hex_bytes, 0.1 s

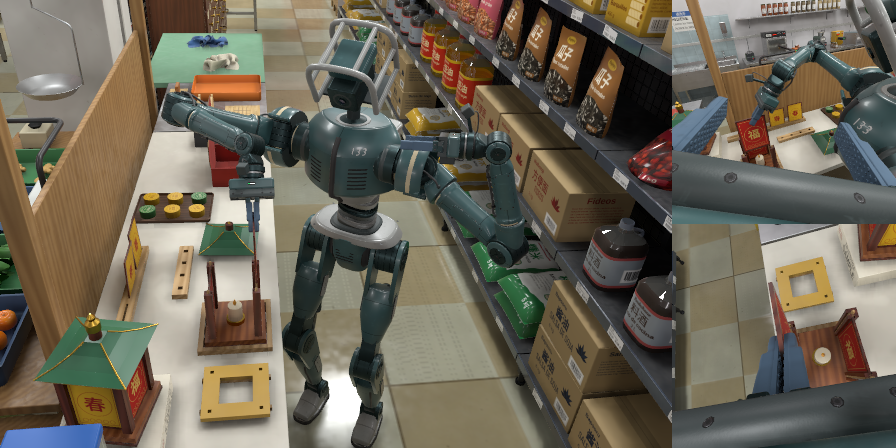R -174 825 1233, 9 76 -64, -99 1 -13, 3. L 195 606 1290, -98 7 21, 22 32 92, 110. Base. Camera 1154, 2 55 84, 100 -4 0

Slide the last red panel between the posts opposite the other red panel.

7F080F813800800800FFB800800800800800800000800800800
